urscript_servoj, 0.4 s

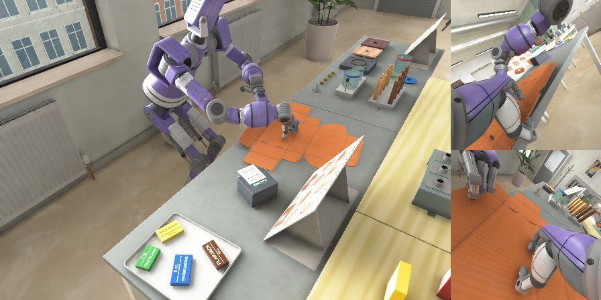R joints 91 15 -53 57 80 -70 -57, 611 -16 -1, 1 1 -100, 13 99 1, 25, tips 16 18 106, 16 74 107, 6 44 74, -10 40 66. L joints 47 50 -44 126 37 -33 9, 440 48 18, 28 -33 -90, -58 69 -43, 27, tips 17 -18 107, 16 -75 107, 6 -44 74, -10 -40 66. Torso joints 323. Base. Camera 969 -1257 925, -39 68 -62, 88 48 -3
servoj([1.5864, 0.2581, -0.9265, 0.9896, 1.3930, -1.2269, -0.9974]) # right
rq_move(187) # right
set_thumb([0.016, 0.018, 0.106]) # right
set_index([0.016, 0.074, 0.107]) # right
set_middle([0.006, 0.044, 0.074]) # right
set_ring([-0.010, 0.040, 0.066]) # right
servoj([0.8207, 0.8702, -0.7694, 2.2033, 0.6419, -0.5740, 0.1531]) # left
rq_move(184) # left
set_thumb([0.017, -0.018, 0.107]) # left
set_index([0.016, -0.075, 0.107]) # left
set_middle([0.006, -0.044, 0.074]) # left
set_ring([-0.010, -0.040, 0.066]) # left
set_torso([0.323])
set_base([0.000, 0.000, 0.0000])

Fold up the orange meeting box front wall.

servoj([1.5802, 0.2494, -0.9312, 0.9628, 1.3893, -1.2197, -1.0122]) # right
rq_move(178) # right
set_thumb([0.016, 0.018, 0.107]) # right
set_index([0.014, 0.080, 0.110]) # right
set_ring([-0.011, 0.040, 0.066]) # right
servoj([0.9795, 0.7241, -0.7136, 2.2473, 0.5676, -1.0561, 0.3622]) # left
rq_move(187) # left
set_thumb([0.016, -0.019, 0.106]) # left
set_middle([0.006, -0.043, 0.074]) # left
